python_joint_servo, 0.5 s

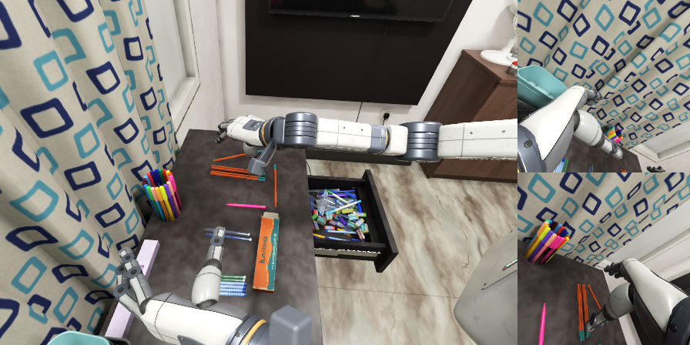R joints 56 0 -61 74 1 -70 46, 593 70 167, 36 -9 -93, 91 25 33, 96, tips 15 -12 123, 21 106 124, 4 106 125, -13 107 122, -28 104 102. L joints -36 21 33 144 15 -33 107, 390 326 282, 91 -40 -14, -40 -92 1, 96, tips 15 12 123, 21 -106 124, 4 -106 125, -13 -107 122, -28 -104 102. Torso joints 563. Camera 198 362 591, 52 -48 -71, -66 -75 3
right.servo_j([0.973, -0.002, -1.066, 1.290, 0.015, -1.214, 0.804])
right.gripper.move(0.096)
right.move_thumb(0.015, -0.012, 0.123)
right.move_index(0.021, 0.106, 0.124)
right.move_middle(0.004, 0.106, 0.125)
right.move_ring(-0.013, 0.107, 0.122)
right.move_little(-0.028, 0.104, 0.102)
left.servo_j([-0.633, 0.364, 0.583, 2.510, 0.258, -0.582, 1.874])
left.gripper.move(0.096)
left.move_thumb(0.015, 0.012, 0.123)
left.move_index(0.021, -0.106, 0.124)
left.move_middle(0.004, -0.106, 0.125)
left.move_ring(-0.013, -0.107, 0.122)
left.move_little(-0.028, -0.104, 0.102)
torso.move(0.563)

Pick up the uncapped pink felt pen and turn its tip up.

right.servo_j([1.176, -0.103, -1.201, 1.141, 0.286, -1.435, 1.369])
left.servo_j([-0.633, 0.366, 0.585, 2.512, 0.260, -0.585, 1.875])
